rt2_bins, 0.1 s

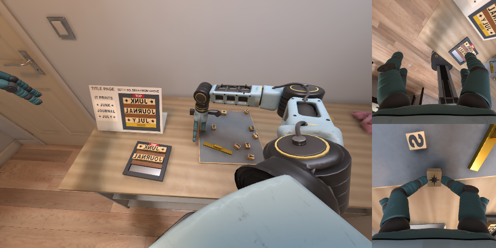R 434 -366 41, 0 0 -100, -72 70 0, 21, tips 19 -18 131, 19 19 131, -19 94 114, -19 -94 114. L 564 169 381, 0 0 -100, 0 -100 0, 112, tips 19 66 131, 19 -66 131, -19 -66 131, -19 66 131. Base. Head -36 50. Camera 116 -47 601, 52 -38 -77, -59 -81 0

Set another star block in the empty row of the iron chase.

0 126 139 135 128 128 128 240 128 128 128 128 128 128 128 128 128 128 128 128 128 128 128 128 128 128 0 128 128 128 128 128 128 128 128 128 128 128 128 128 128 128 128 128
